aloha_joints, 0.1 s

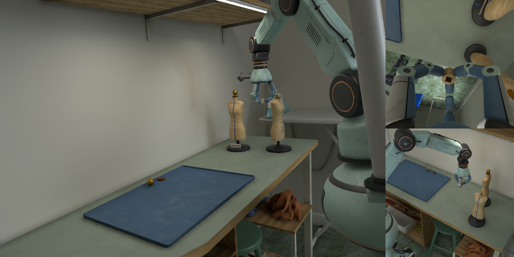R joints 42 27 82 6 66 58, 402 -365 257, -1 1 -100, -23 -97 -1, 22, tips 0 -20 132, 16 8 132, -16 9 132. Torso joints 265. Base. Camera -126 884 419, 58 -79 -19, -81 -58 -9
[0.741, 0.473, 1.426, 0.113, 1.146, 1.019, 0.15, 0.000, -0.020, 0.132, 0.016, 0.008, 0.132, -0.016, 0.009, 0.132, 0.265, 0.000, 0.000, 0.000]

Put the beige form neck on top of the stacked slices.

[0.824, 0.506, 1.311, 0.112, 1.230, 0.938, 0.05, 0.000, -0.018, 0.130, 0.012, 0.006, 0.130, -0.013, 0.007, 0.130, 0.265, 0.000, 0.000, 0.000]
